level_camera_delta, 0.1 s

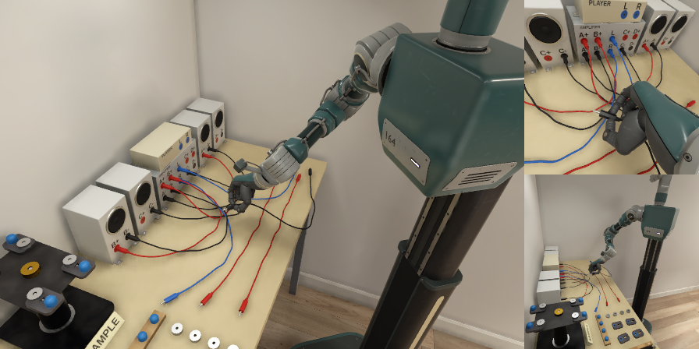R -50 685 741, -31 91 -27, -46 11 88, 2, tips 17 34 106, 18 57 108, 7 44 64, -10 41 57, -22 41 52. Base. Camera 776, 3 60 80, 100 -4 0

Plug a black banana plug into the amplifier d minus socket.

R493500543498518499498t500504498i500496498m500499501r500500500l500500500 B500500500
